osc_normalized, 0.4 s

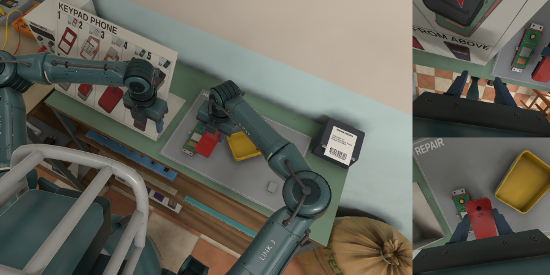R 505 -21 60, 2 8 -100, 0 -100 -8, 49. L 419 148 105, 0 0 -100, 1 -100 0, 58. Base. Camera 81 -170 826, 46 18 -87, 46 -88 6

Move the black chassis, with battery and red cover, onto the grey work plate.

[-0.166, -0.542, 0.006, -0.072, 0.010, 0.013, 0.27, 0.130, -0.529, -0.078, 0.000, 0.000, 0.000, -0.06, 0.000, 0.000, 0.000]
